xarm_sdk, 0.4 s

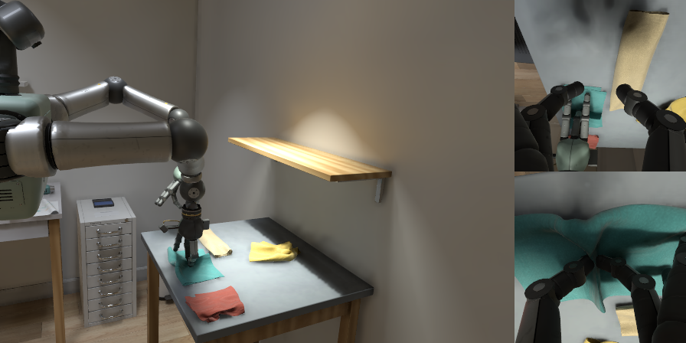R 508 9 18, 0 2 -100, -3 100 2, 0, tips 0 -15 144, 23 89 140, 0 1 145, -23 81 144. L 551 227 130, 1 -21 -98, 100 2 0, 36, tips 0 28 145, 23 -103 129, 0 -26 146, -23 -102 129. Base. Camera 227 -1034 560, 42 88 -22, 91 -41 7
right.set_servo_cartesian([508.2, 8.8, 17.8, 178.7, -0.2, -178.5])
right.set_gripper_position(0)
right.move_thumb(0.0, -15.3, 143.8)
right.move_index(23.0, 88.9, 140.1)
right.move_middle(0.0, 1.3, 145.5)
right.move_ring(-23.0, 81.2, 143.8)
left.set_servo_cartesian([551.2, 227.1, 129.8, 179.9, 11.9, 91.2])
left.set_gripper_position(243)
left.move_thumb(0.0, 27.7, 144.9)
left.move_index(23.0, -102.9, 128.9)
left.move_middle(0.0, -26.1, 146.5)
left.move_ring(-23.0, -102.2, 129.4)
base.move(0.0, 0.0, 0.0)

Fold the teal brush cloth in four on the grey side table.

right.set_servo_cartesian([508.2, 9.6, 19.9, 178.6, -0.2, -178.5])
right.set_gripper_position(2)
right.move_thumb(0.0, 8.7, 131.9)
right.move_index(23.0, 89.3, 140.0)
right.move_middle(0.0, -32.0, 120.5)
right.move_ring(-23.0, 78.5, 145.2)
left.set_servo_cartesian([551.5, 227.1, 129.7, 180.0, 11.9, 91.2])
left.set_gripper_position(242)
left.move_thumb(0.0, 27.7, 145.2)
left.move_index(23.0, -103.2, 128.8)
left.move_middle(0.0, -25.8, 146.2)
left.move_ring(-23.0, -102.2, 129.5)
base.move(-0.1, 0.1, 0.0)
